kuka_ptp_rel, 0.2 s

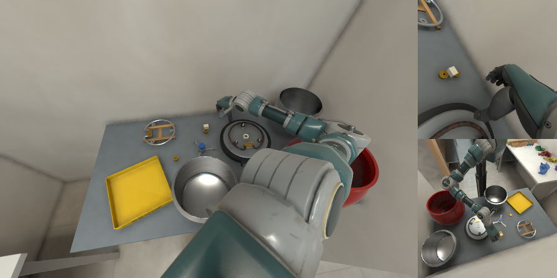R joints -33 59 23 102 41 -44 19, 412 -529 133, 4 -16 -99, 97 -22 8, 77, tips 15 1 125, 21 92 125, 4 93 125, -12 93 122, -28 94 107. Torso joints 774. Base. Head -48 56. Camera 97 -59 734, 37 -41 -83, -74 -67 0

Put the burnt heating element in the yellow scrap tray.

PTP_REL {A1 -10.62, A2 5.34, A3 5.30, A4 -3.85, A5 22.35, A6 8.92, A7 -21.70}
GRIP(64.7)
SET_thumb({thumb_x 0.0, thumb_y 3.2, thumb_z 0.0})
SET_index({index_x 0.0, index_y -1.6, index_z 0.1})
SET_middle({middle_x 0.0, middle_y -1.9, middle_z 0.0})
